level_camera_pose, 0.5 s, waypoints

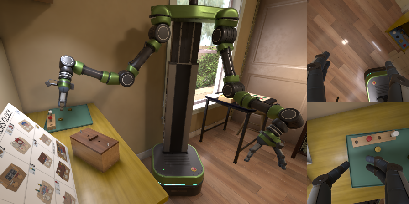R -497 310 747, -22 97 -12, -47 0 88, 37, tips 0 -28 146, 12 26 146, -12 27 147. L 547 492 554, -5 97 -22, -97 0 24, 126, tips 0 75 145, 12 -74 147, -12 -74 147. Base. Camera 1258, 1 34 94, 100 -3 0
R376577437478597488453500588037t500500500i500500500m500500500 L637623389495597478403500524126t500500500i500500500m500500500 B500500500

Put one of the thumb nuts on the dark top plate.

R359591452497600501471498596037
